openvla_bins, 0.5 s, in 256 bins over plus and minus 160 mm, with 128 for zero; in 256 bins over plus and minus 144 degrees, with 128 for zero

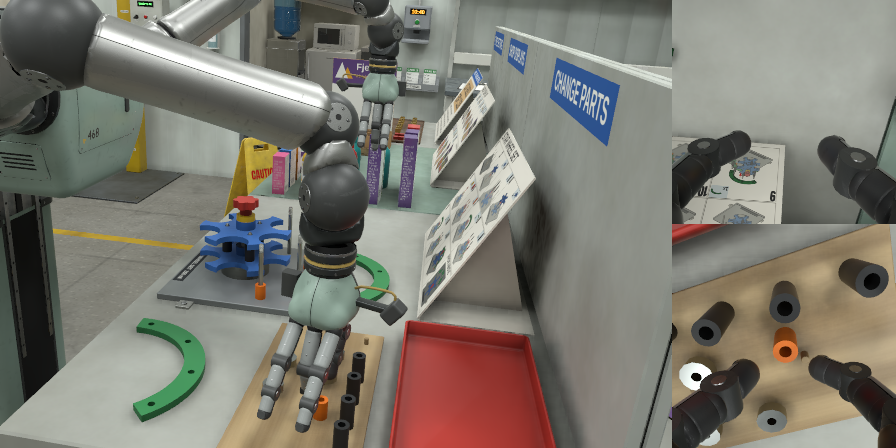R -17 188 754, -6 94 34, -39 29 -87, 30, tips 0 -24 145, 23 102 129, 0 23 146, -23 102 129. L 90 -185 1365, -6 94 33, 16 -31 94, 41, tips 0 30 145, 23 -102 129, 0 -28 146, -23 -100 131. Base. Camera 495, 6 -94 -34

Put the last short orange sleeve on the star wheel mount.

127 140 132 128 128 128 59 128 128 128 128 128 128 128 128 128 128 128 128 128 128 128 128 128 128 83 128 128 128 128 128 128 128 128 128 128 128 128 128 128 128
